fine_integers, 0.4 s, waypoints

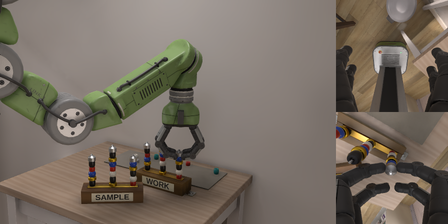R 222 -576 918, 0 0 -100, -22 -98 0, 14, tips 18 -16 131, 18 14 130, -18 11 129, -18 -12 129. L 459 -10 987, 0 0 -100, 0 -100 0, 126, tips 18 74 147, 18 -74 147, -18 -74 147, -18 74 147. Base. Camera -658 -377 1253, 96 -18 -23, -18 -98 3
22188,-57627,91792,31189,-3414,-62,1351,1825,-1564,13072,1842,1387,13036,-1842,1121,12908,-1842,-1173,12911,45935,-980,98690,-31403,-2,30,12610,1842,7400,14657,1842,-7407,14654,-1842,-7407,14654,-1842,7408,14653,0,0,0

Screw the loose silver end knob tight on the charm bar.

22189,-57533,91783,31075,-4384,-82,1615,1824,-1756,13066,1842,1481,13032,-1842,1198,12866,-1842,-1250,12870,45944,-1010,98687,-31399,-2,21,12610,1842,7401,14657,1842,-7407,14654,-1842,-7407,14654,-1842,7408,14653,5,-4,-1
